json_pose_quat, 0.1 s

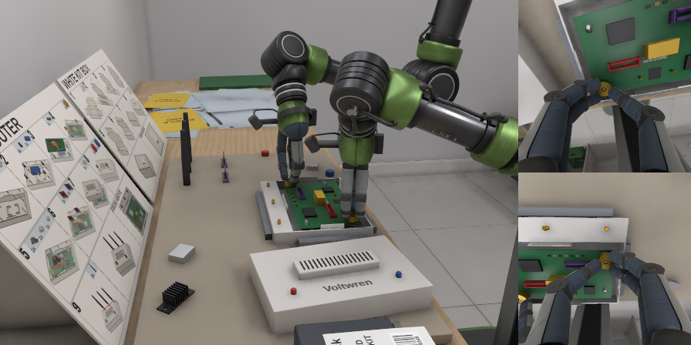R 482 -81 65, 0 -2 -100, 9 -100 2, 9, tips 0 -13 146, 12 14 148, -12 13 146. L 403 77 64, 0 1 -100, -32 -95 -1, 9, tips 0 14 146, 12 -14 147, -12 -12 146. Base. Camera 643 804 435, -10 -92 -38, -99 11 -1
{"right": {"position": [0.482, -0.081, 0.065], "rotation": [0.010, 0.999, 0.046, -0.001], "gripper": 0.009, "thumb": [0.000, -0.013, 0.146], "index": [0.012, 0.014, 0.148], "middle": [-0.012, 0.013, 0.146]}, "left": {"position": [0.403, 0.077, 0.064], "rotation": [0.007, -0.987, 0.162, 0.003], "gripper": 0.009, "thumb": [0.000, 0.014, 0.146], "index": [0.012, -0.014, 0.147], "middle": [-0.012, -0.012, 0.146]}, "base": [0.000, 0.000, 0.000]}

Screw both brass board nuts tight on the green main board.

{"right": {"position": [0.484, -0.081, 0.062], "rotation": [0.010, 0.989, -0.147, -0.003], "gripper": 0.008, "index": [0.012, 0.012, 0.147]}, "left": {"position": [0.405, 0.076, 0.061], "rotation": [0.006, -0.986, 0.169, 0.001], "gripper": 0.007, "index": [0.012, -0.007, 0.145], "middle": [-0.012, -0.013, 0.147]}}
